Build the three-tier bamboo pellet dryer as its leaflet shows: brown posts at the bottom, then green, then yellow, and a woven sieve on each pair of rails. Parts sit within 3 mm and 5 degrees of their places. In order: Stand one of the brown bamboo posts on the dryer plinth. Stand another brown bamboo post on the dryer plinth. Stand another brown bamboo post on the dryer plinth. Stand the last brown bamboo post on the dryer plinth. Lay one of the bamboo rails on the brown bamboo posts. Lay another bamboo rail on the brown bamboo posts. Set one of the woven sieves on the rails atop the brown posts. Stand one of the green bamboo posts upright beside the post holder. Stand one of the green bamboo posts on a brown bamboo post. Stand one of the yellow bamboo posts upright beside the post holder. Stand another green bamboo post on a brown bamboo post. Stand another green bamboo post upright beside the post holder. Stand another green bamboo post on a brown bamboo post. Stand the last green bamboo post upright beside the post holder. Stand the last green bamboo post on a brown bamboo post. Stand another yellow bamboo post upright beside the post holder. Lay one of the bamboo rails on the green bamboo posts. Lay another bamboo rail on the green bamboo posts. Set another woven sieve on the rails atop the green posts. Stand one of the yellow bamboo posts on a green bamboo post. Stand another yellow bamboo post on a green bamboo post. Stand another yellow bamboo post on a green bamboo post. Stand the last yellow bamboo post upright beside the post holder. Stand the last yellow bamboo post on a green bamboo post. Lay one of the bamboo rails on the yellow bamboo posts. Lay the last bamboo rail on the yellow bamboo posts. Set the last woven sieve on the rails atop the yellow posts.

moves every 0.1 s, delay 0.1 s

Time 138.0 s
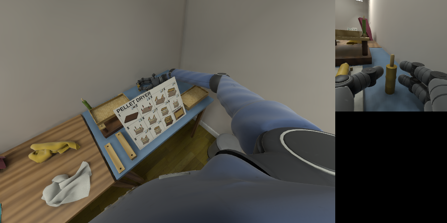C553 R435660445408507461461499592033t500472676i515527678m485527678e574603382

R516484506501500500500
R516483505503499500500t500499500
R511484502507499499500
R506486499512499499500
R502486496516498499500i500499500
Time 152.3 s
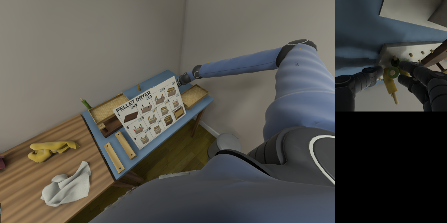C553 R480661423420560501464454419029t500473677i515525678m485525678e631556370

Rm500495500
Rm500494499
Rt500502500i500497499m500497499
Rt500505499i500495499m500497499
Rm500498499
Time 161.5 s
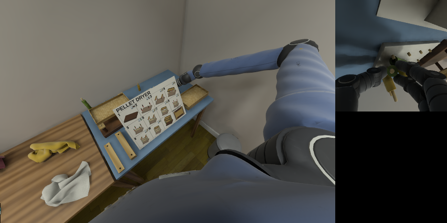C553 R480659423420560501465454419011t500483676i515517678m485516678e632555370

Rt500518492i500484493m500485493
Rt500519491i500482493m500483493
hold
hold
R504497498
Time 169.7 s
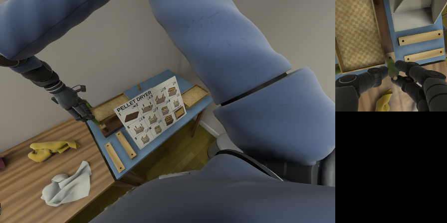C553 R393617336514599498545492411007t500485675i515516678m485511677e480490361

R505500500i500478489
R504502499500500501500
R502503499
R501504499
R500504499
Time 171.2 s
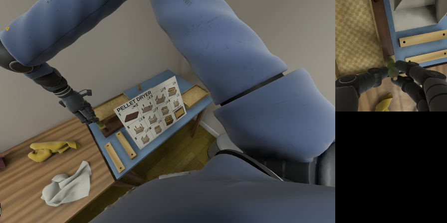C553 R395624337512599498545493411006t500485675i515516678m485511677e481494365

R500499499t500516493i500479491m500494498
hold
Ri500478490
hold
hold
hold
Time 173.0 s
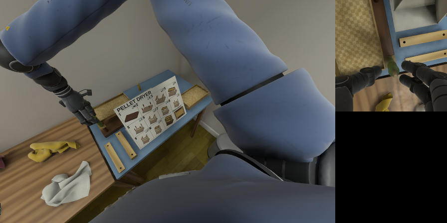C553 R395623337512599498545493411037t500470677i515530678m485528678e482494365

R500481499
R503473502501501500500
R508470506
R516478515500502500500
R524493524500503501500
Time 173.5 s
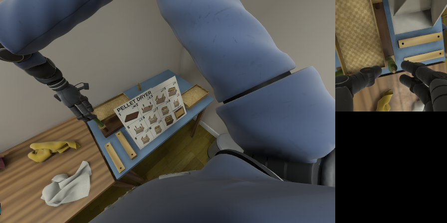C553 R397613338512599499544494411036t500470677i515529678m485528678e486488364

R531504531500503501500e534501518
R534509534501504501500e536503519
R535510534501504501500e538506520
R535511534501504501500t500501500i500499500e538508519
R536512535501504501500e539508517
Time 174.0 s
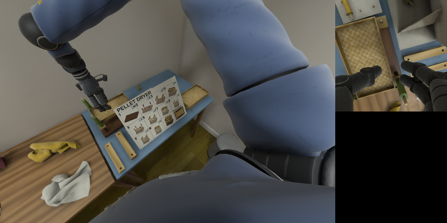C553 R412615355509600499539495408036t500470677i515529678m485528678e504488373

R535512535501505501500e539508516
R535511534501505501500e538510515
R535511535501504501500m500499500e538509513
R535511535501504501500e538509511
R534511535501504501500e537510510
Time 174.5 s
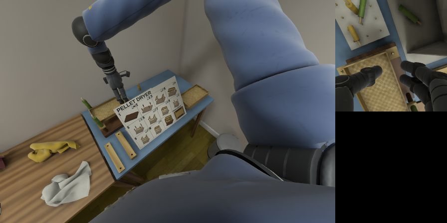C553 R432622375506600499531497405035t500471677i515528678m485528678e526492382

R535512535501504502500e538511509
R535511535501504502500t500501500i500499500m500499500
R535510535501504501500
R535511534501504501500
R534512534501504501500e532510504
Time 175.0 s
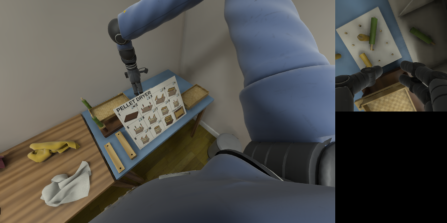C553 R451628395503600499524498403033t500471677i515527678m485527678e546497386

R534512534501505501500e530510503
R530517531501504501500e526515504
R525525525501503501500e520521506
R516533515e509524507
R507538506501501500500e500526508
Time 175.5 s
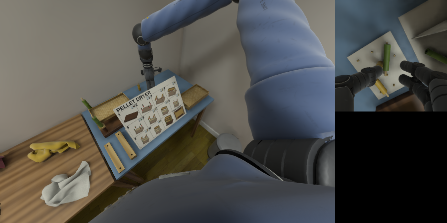C553 R468638413501600499516499401033t500472677i515527678m485527678e561504388

R501533500e496523507
R499523499e497517505
R500511498e499511503
R500503498e501504501
hold
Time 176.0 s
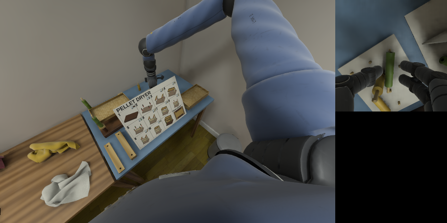C553 R470654415501600500516500401033t500472677i515527678m485527678e560513391

hold
R499499499
hold
hold
R498498499
hold
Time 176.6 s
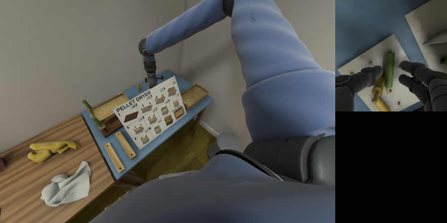C553 R470654415501600500516500401033t500472677i515527678m485527678e560513391

hold
hold
R498505499t500502499
R497511500500501501500t500505499i500497500m500498500
R497515500t500502500i500499500m500499500
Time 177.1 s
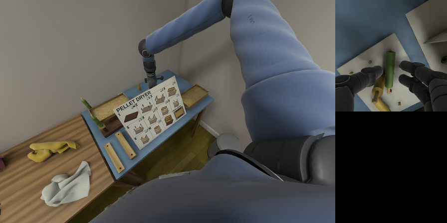C553 R469656415501600500515500401032t500472676i515527678m485527678e559513391

R498514499t500503499i500497499m500497499
R499512498t500498500i500500501m500500501
R500508499t500503500i500497500m500497500
R500503499t500503501i500496501m500497501
R500500499i500495500m500495500
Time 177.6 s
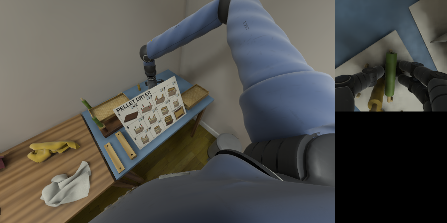C553 R469662415500600500515500401026t500475676i515524678m485524678e558519393

Rt500504500i500495500m500495500
Rt500505500i500495500m500495500
Rt500505500i500495500m500495500
Rt500502499i500498499m500498499
Rt500506497i500495498m500495498
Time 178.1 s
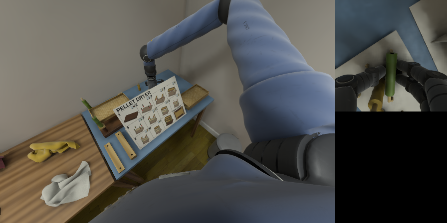C553 R469662416500600500515500401019t500478677i515519679m485519679e559519393

Rt500511495i500492496m500492496
Rt500512495m500492497
R500499498t500512496i500492497m500492497
R500493497
R503485497
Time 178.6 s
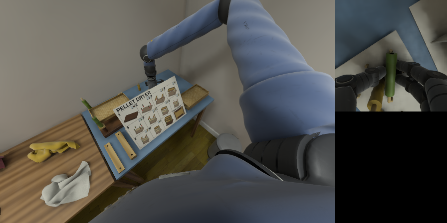C553 R469662415500600500515500401017t500479676i515518678m485519678e559519393

R511483498
R519485500e517492497
R528491507e524498497
R531494516500499500500e532510498
R525498528500498500500e522516500
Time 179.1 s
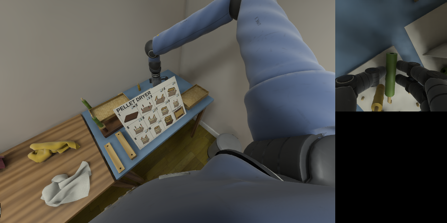C553 R479656418500600500515500401017t500479676i515518678m485519678e567515391

R515500538500497499500
R506502543500496499500
R501502544501496500500e489521506
R501502544501496500500e489522506
R502505542501496500500
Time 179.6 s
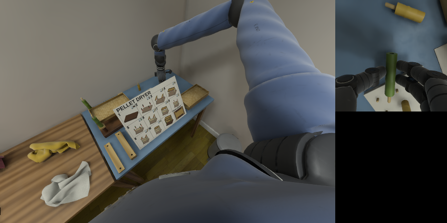C553 R485657440500600499521500402017t500479676i515518678m485519678e571522392

R500510532501496500500
R500516519
R499516509
R500512502t500508497i500494498m500494498
R500506499t500503499i500498499m500498499
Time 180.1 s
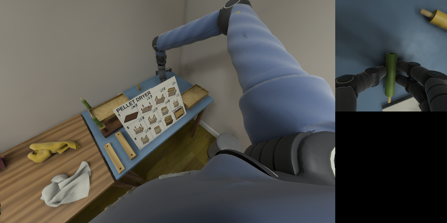C553 R485665452500600499526499403017t500479676i515518678m485519678e564529394

Rt500499500i500501500m500501500
Rt500497500i500502500m500502500
R499499499t500496500i500503500m500503500
Rt500495500i500504500m500504500
hold
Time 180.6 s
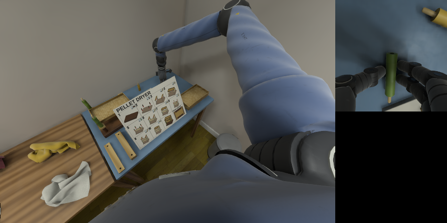C553 R485666453500600500525500403022t500477676i515521678m485521678e563530394

Rt500496501i500503500m500503500
R499498498i500503500m500503500
R491498496
R483498495t500498500i500501500m500501500
R479498494i500499500m500499500
R481498494t500501500i500499500m500499500
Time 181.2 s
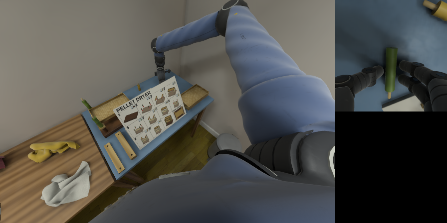C553 R481665452500600500525500403030t500473676i515525678m485526678e561531394

R489498496t500501500i500500501
Ri500501500m500501500
Ri500501500
hold
R499499498
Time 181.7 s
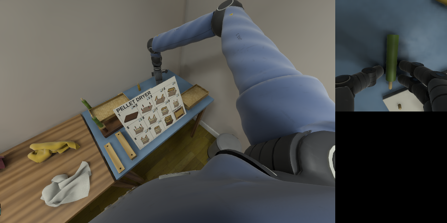C553 R476665450500600500525500403029t500473676i515525678m485525678e558531394

hold
R499498498
hold
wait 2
R500499499t500504500i500495500m500496500
R501500499
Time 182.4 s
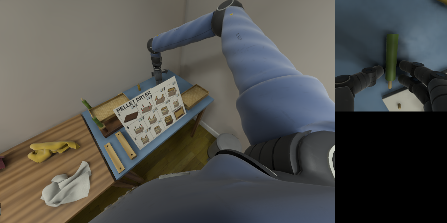C553 R476665450500600500525500403030t500473676i515525678m485526678e558531394

Rt500504500
Rt500504500i500495500m500496500
Rt500504500i500495500m500496500
Rt500504500m500496500
Rt500499500i500501500m500499500
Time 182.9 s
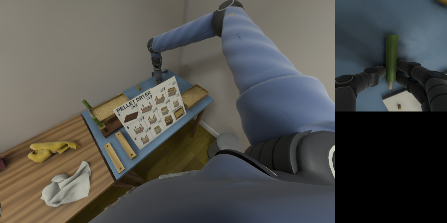C553 R477666450500600500525500403020t500478676i515520678m485521678e558531394

Rt500504499i500497499m500498500
Rt500507497i500495498m500496498
Rt500510496i500492497m500494497
R499498498
R499490498t500509497i500492497m500493498
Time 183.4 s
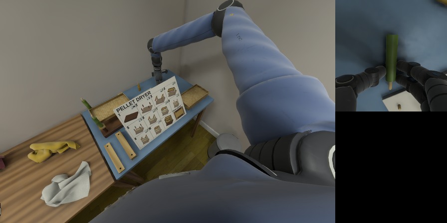C553 R477666450500600500525500403017t500479676i515519678m485520678e558531394

R498481499
R497473499499499502500e504488498
R497471499498499505500e510490498
R497477500496500509500e520499498
R497483501495499513500e528507498
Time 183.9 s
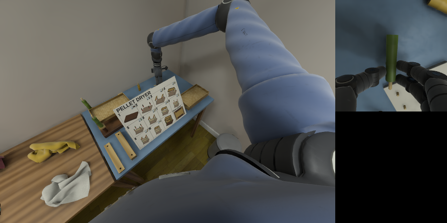C553 R476656450496600499526500404017t500479676i515518678m485519678e561526394

R498485502494499516500e534511497
R497484502493499518500e536513496
R497485501493499518500
R497486501493499518500
R497487501493499519500
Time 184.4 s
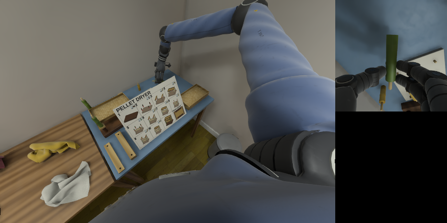C553 R473647451469594487529497404017t500479676i515518678m485519678e579529392

R497489502494499519500
R498491502494499519500
R497492501493499519500
R497495500493499519500
R497497500494499519500
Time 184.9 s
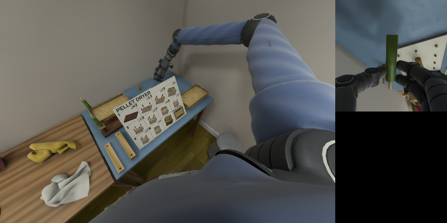C553 R471641452441577476532495405017t500479676i515518678m485519678e593541389

R497498501494500519500
R497500501494500519500
R497502500494500519500
R496503500494500519500
R497504500494500519500
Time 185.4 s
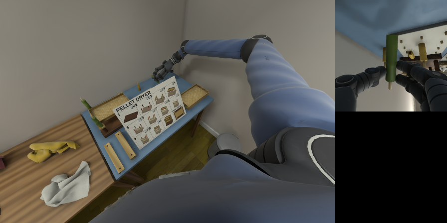C553 R469640453420550467535496407017t500479676i515518678m485519678e600559386

R497505500494500519500
R497505500494500519500
R497506499494501517500
R498510499496501513500
R498515499498501509500
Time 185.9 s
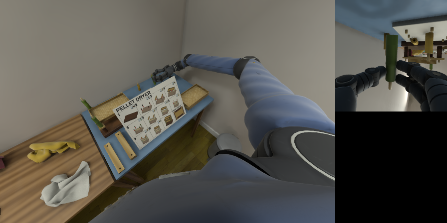C553 R467642453409518463537497407017t500479676i515518678m485519678e599581383

R498517498498500505500
R499516498499500502500
R498509498
R499502499
hold
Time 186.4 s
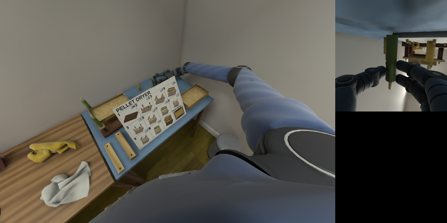C553 R467650453408509462538498407017t500479676i515518678m485519678e595590381

hold
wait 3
R500497499
hold
hold
hold
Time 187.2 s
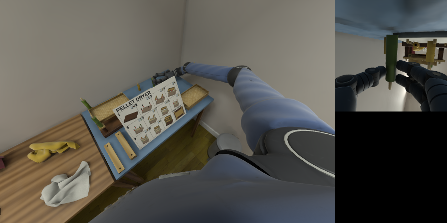C553 R467650453408509463537498407017t500479676i515518678m485519678e595590381

R499500498
R499502498
R500503499
R500503499
R500504499
R499504499
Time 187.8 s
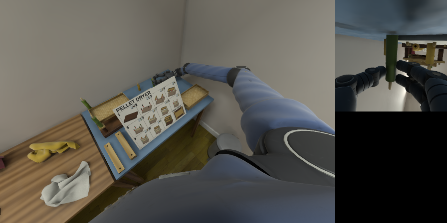C553 R467652453408509462537498407017t500479676i515518678m485519678e594591381

R499502499
R500498498
hold
hold
hold
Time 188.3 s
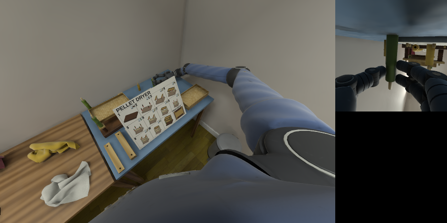C553 R467653454408509463537498407017t500479676i515518678m485519678e594591381

hold
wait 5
Rt500505499i500496499m500496499
Rt500501500i500499500m500499500
Rt500499500i500501500m500501500
Rt500498500i500503500m500503500
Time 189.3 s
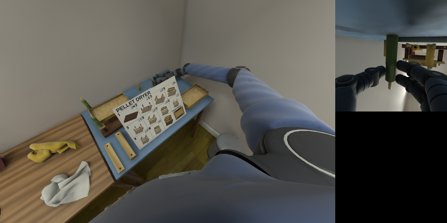C553 R467652453408509463537498407018t500478677i515519678m485520678e594591381

Rt500497500m500503500
Ri500502500
Rt500499500i500503500
Rt500499500m500501500
Rt500493500i500508500m500507500
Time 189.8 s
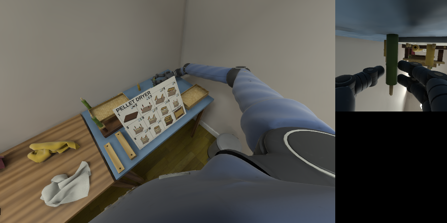C553 R467653453408509463537498407025t500475677i515522678m485523678e594591381

R499497499m500508500
R499496499501500499500t500494500i500506500
R499494499502500497500t500495500i500505500m500505500
R499494498503500494500t500497500m500503500
R499494498504500490500
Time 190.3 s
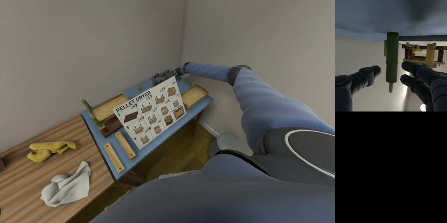C553 R467652453408513463537498407041t500467677i515531678m485531678e595590382

R499495499505500486500
R499495499507500483500
R499495499507499482500
R499495499507499482500
R498495499508500481500
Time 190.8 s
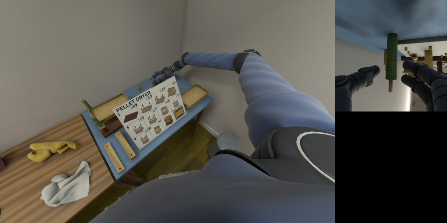C553 R467651454414537465537498407044t500466677i515532678m485532678e597572386

R499495498508500481500
R499495499507499481500
R498495499507499481500
R496495498507500481500
R497496498507500481500
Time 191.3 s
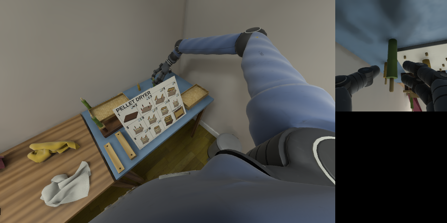C553 R467650454434570474536499407044t500466677i515532678m485532678e591551390

R497496498507499481500
R498496499507499481500
R497496498507500481500t500501500i500499500
R496496498508500481500
R496496498508499481500
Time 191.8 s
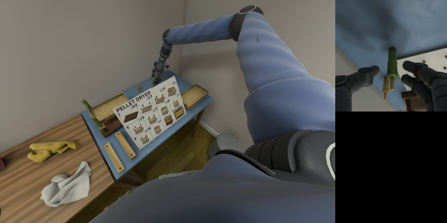C553 R467649454461591485536500407043t500466677i515532678m485532678e578535392

R496496498507499481500
R496497498507500482500
R496498498506500483500e450484501
R497498498505500485500e454485499
R497498498504500488500
